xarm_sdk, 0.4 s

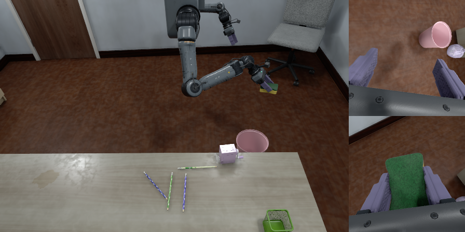R 522 -290 800, 71 -19 -67, -26 -97 0, 54. L 349 349 737, 44 -43 -79, -27 -90 34, 94. Base. Camera 178 -1547 1768, -14 70 -70, 99 12 -7
right.set_servo_cartesian([522.3, -290.4, 799.6, 179.6, -47.8, -14.7])
right.set_gripper_position(489)
left.set_servo_cartesian([348.8, 349.0, 737.2, 157.1, -30.6, -4.7])
left.set_gripper_position(850)
base.move(0.0, 0.0, 0.0)

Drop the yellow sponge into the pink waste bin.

right.set_servo_cartesian([522.3, -290.3, 761.8, 179.6, -47.8, -14.8])
right.set_gripper_position(479)
left.set_servo_cartesian([348.9, 349.0, 699.6, 157.1, -30.6, -4.7])
